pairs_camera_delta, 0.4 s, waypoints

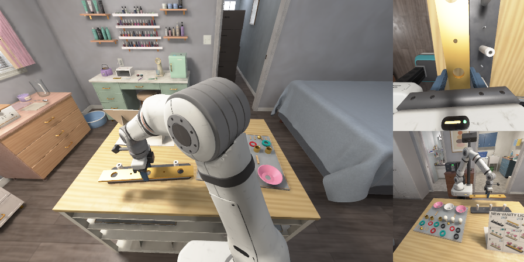R -215 181 639, 1 78 63, -7 -63 78, 53. Base. Camera 1514, 0 -78 -63

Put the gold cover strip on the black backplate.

position x=-35 y=-33 z=+92 grip=-11 | base forward=+0 left=+0 turn_left=+0.0
